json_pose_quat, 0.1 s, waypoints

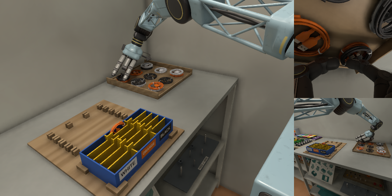R 987 -212 890, 22 42 -88, -57 79 24, 13, tips 0 -19 158, 30 124 157, 0 17 160, -30 124 157. Base. Camera 136 476 1339, 62 -62 -49, -73 -68 -5
{"arm": {"position": [0.987, -0.212, 0.890], "rotation": [0.169, -0.275, 0.930, 0.176], "gripper": 0.013, "thumb": [0.000, -0.019, 0.158], "index": [0.030, 0.124, 0.157], "middle": [0.000, 0.017, 0.160], "ring": [-0.030, 0.124, 0.157]}, "base": [0.000, 0.000, 0.000]}

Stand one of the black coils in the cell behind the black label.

{"arm": {"position": [0.987, -0.212, 0.889], "gripper": 0.000, "thumb": [0.000, -0.012, 0.157], "middle": [0.000, 0.009, 0.160]}}
